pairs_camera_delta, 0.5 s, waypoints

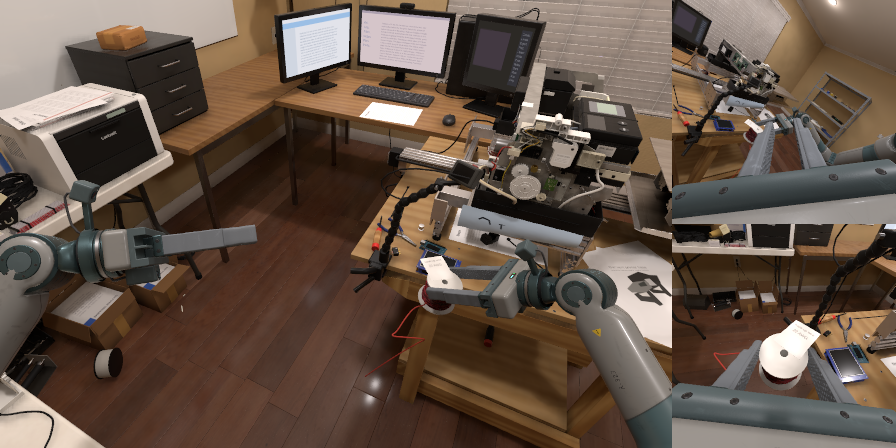R 229 124 772, -63 7 77, 68 -43 59, 73. L -128 17 525, 96 -13 27, 26 -8 -96, 32. Head -18 39. Camera 747, 0 -77 -63

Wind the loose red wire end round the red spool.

R: position x=-124 y=-58 z=-89 rotation rx=+23.6 ry=-25.7 rz=-8.6 grip=-10 | L: position x=+12 y=+21 z=+5 rotation rx=-15.2 ry=+8.1 rz=-14.0 | head pan=-0.1 tilt=+0.0
